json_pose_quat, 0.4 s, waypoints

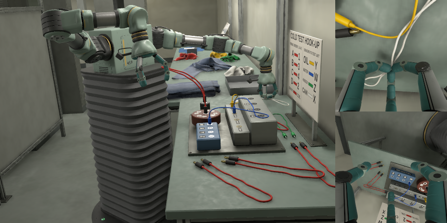R 477 -290 290, 26 -4 -97, -32 94 -13, 100, tips 0 -58 147, 50 29 147, -50 29 146. L 567 487 30, 4 4 -100, -96 29 -2, 2, tips 0 9 132, 8 -5 131, -8 -5 131. Base. Camera 1365 -1207 561, -64 71 -29, 76 65 -8
{"right": {"position": [0.477, -0.290, 0.290], "rotation": [0.123, -0.171, 0.976, -0.045], "gripper": 0.100, "thumb": [0.000, -0.058, 0.147], "index": [0.050, 0.029, 0.147], "middle": [-0.050, 0.029, 0.146]}, "left": {"position": [0.567, 0.487, 0.030], "rotation": [0.026, -0.596, 0.802, 0.005], "gripper": 0.002, "thumb": [0.000, 0.009, 0.132], "index": [0.008, -0.005, 0.131], "middle": [-0.008, -0.005, 0.131]}, "base": [0.000, 0.000, 0.000]}

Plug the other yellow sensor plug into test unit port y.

{"right": {"position": [0.476, -0.290, 0.290]}, "left": {"position": [0.563, 0.493, 0.052], "rotation": [0.044, -0.596, 0.802, 0.011], "gripper": 0.000, "thumb": [0.000, 0.004, 0.128], "index": [0.001, -0.001, 0.126], "middle": [0.000, 0.000, 0.126]}}
